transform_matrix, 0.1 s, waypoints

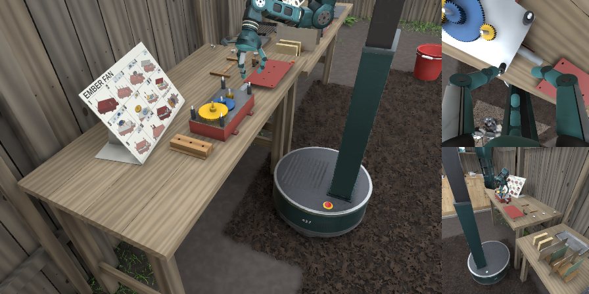R 323 272 968, -1 2 -100, -2 -100 -2, 66, tips 0 -42 153, 35 20 153, -36 21 153. Base. Camera -153 1335 1543, 39 -66 -64, -88 -46 -6
matrix: 1.000 -0.022 -0.007 0.323 -0.022 -0.999 0.024 0.272 -0.008 -0.024 -1.000 0.968; gripper: 0.066; thumb: 0.000 -0.042 0.153; index: 0.035 0.020 0.153; middle: -0.036 0.021 0.153
base: 0.000 0.000 0.000

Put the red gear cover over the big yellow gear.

matrix: 1.000 -0.011 -0.004 0.340 -0.011 -1.000 0.007 0.198 -0.004 -0.007 -1.000 0.944; gripper: 0.110; thumb: 0.000 -0.066 0.153; index: 0.056 0.032 0.153; middle: -0.056 0.032 0.153
